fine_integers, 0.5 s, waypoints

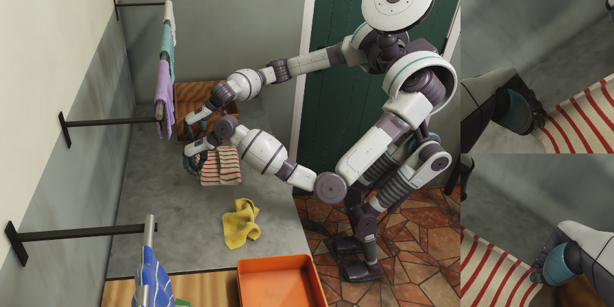R 894 -88 875, 8 0 -100, 100 0 8, 0, tips 20 47 155, 25 65 155, 6 60 154. L 898 126 870, 6 1 -100, -100 -1 -6, 0, tips 22 -48 154, 31 -65 155, 6 -60 154. Base. Camera 867 1406 1913, -7 -79 -60, -100 9 -1
89438,-8842,87505,21783,21797,822,0,1993,4686,15455,2541,6507,15519,622,6031,15440,89756,12647,87033,-22001,21745,-622,0,2214,-4829,15374,3086,-6474,15546,600,-5973,15441,0,0,0

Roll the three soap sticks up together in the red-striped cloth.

85261,-8820,90014,21458,21444,1566,0,2423,7605,14359,2830,4653,14806,671,5288,15070,85599,12595,89564,-21686,21411,-1321,38,2464,-7369,14412,2894,-4672,14800,679,-5246,15060,13,-21,-4
